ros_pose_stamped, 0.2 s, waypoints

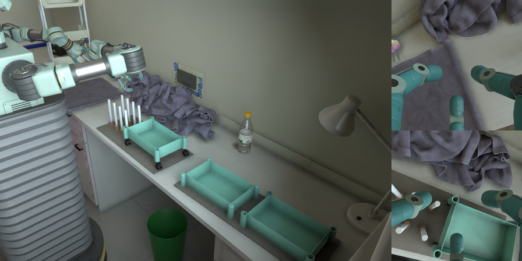R 540 -92 1086, 64 -6 -77, -10 -99 0, 66, tips 0 -41 146, 35 20 147, -35 20 147. L 530 333 1075, 67 0 -74, 0 -100 0, 39, tips 0 28 147, 24 -14 147, -24 -14 147. Base. Camera -264 -1387 1699, 59 62 -51, 73 -68 2
right_pose: {position: {x: 0.5403, y: -0.0923, z: 1.0859}, orientation: {x: 0.938, y: -0.050, z: 0.342, w: 0.016}}
right_gripper: {position: 0.0658}
right_thumb: {thumb_x: 0.0000, thumb_y: -0.0410, thumb_z: 0.1464}
right_index: {index_x: 0.0353, index_y: 0.0203, index_z: 0.1469}
right_middle: {middle_x: -0.0355, middle_y: 0.0204, middle_z: 0.1467}
left_pose: {position: {x: 0.5304, y: 0.3331, z: 1.0752}, orientation: {x: -0.933, y: -0.001, z: -0.359, w: 0.000}}
left_gripper: {position: 0.0395}
left_thumb: {thumb_x: 0.0000, thumb_y: 0.0275, thumb_z: 0.1468}
left_index: {index_x: 0.0241, index_y: -0.0138, index_z: 0.1468}
left_middle: {middle_x: -0.0241, middle_y: -0.0141, middle_z: 0.1468}
base: {forward: 0.0000, left: 0.0000, turn_left: 0.000}

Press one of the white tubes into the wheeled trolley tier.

right_pose: {position: {x: 0.5453, y: -0.0900, z: 1.0689}, orientation: {x: 0.951, y: -0.101, z: 0.293, w: 0.014}}
right_gripper: {position: 0.0656}
right_thumb: {thumb_x: 0.0000, thumb_y: -0.0408, thumb_z: 0.1473}
right_index: {index_x: 0.0356, index_y: 0.0204, index_z: 0.1470}
right_middle: {middle_x: -0.0354, middle_y: 0.0203, middle_z: 0.1470}
left_pose: {position: {x: 0.5304, y: 0.3340, z: 1.0750}, orientation: {x: -0.933, y: -0.001, z: -0.359, w: 0.000}}
left_gripper: {position: 0.0402}
left_thumb: {thumb_x: 0.0000, thumb_y: 0.0278, thumb_z: 0.1469}
left_index: {index_x: 0.0244, index_y: -0.0141, index_z: 0.1471}
left_middle: {middle_x: -0.0244, middle_y: -0.0144, middle_z: 0.1471}
